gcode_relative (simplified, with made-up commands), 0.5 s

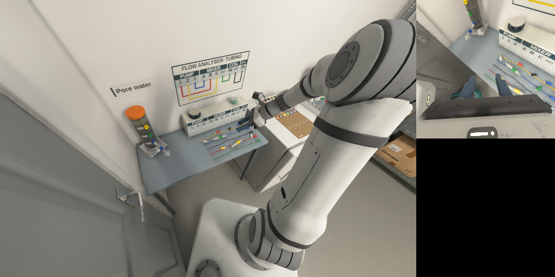R 491 121 305, -4 67 -74, 99 -8 -13, 45. Camera -3 167 802, 60 14 -79, 23 -97 0

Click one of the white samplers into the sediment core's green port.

G91 G1 X98.4 Y-42.4 Z-86.1 A-21.6 B-4.2 C-17.5 S44.8
